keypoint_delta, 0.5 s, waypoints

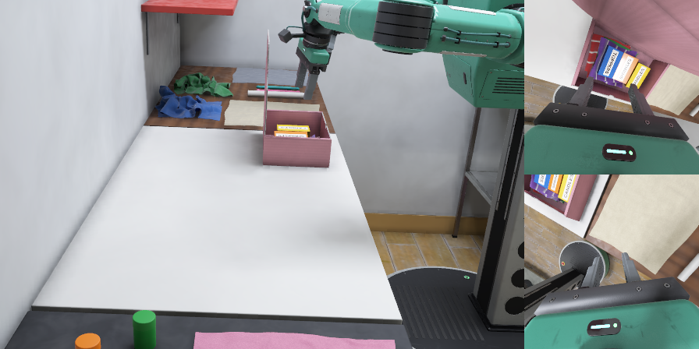R 212 357 1932, -16 93 -32, -62 16 77, 36. L 126 375 1529, -15 98 16, -25 -19 95, 64. Base. Camera 570, 2 38 93, 100 -4 0

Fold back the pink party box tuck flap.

R439499476513484477489483451 L468452391517468550583489593 B500500500
